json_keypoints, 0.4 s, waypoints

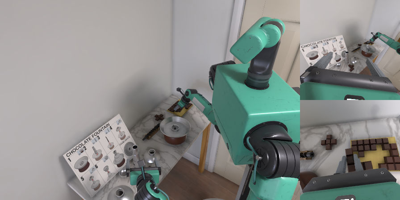R 219 -723 74, 46 -31 -83, -57 -82 -1, 24. L 482 24 389, 10 -95 -29, -99 -7 -11, 110. Base. Camera 434 638 1163, -1 -81 -59, -100 5 -5
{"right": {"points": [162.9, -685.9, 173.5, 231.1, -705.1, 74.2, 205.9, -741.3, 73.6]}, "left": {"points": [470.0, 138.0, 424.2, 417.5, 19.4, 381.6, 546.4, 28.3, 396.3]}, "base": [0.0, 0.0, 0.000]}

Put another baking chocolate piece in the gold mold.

{"right": {"points": [154.2, -688.1, 154.3, 217.7, -717.3, 54.8, 191.5, -746.9, 54.6]}, "left": {"points": [469.9, 137.7, 424.1, 417.4, 19.2, 381.5, 546.3, 28.1, 396.4]}, "base": [-0.1, 0.0, 0.000]}
